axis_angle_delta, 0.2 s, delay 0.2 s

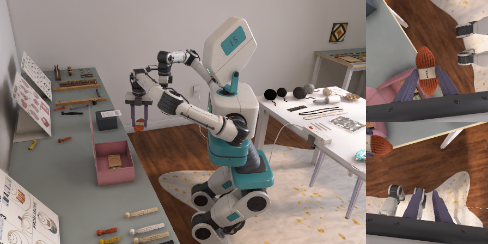R 383 -186 202, 0 1 -100, 0 -100 -1, 30. L 491 -2 162, 0 0 -100, -100 1 0, 49. Base. Camera 287 1402 907, -1 -89 -46, -100 -1 4

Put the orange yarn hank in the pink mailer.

right position: 0.1 0.1 0.0; rotation: -0.50 0.86 0.08 0.2
left position: 0.0 0.1 0.0; rotation: -0.48 0.87 -0.11 0.2; gripper: 4.0
base: 6.6 0.6 11.4
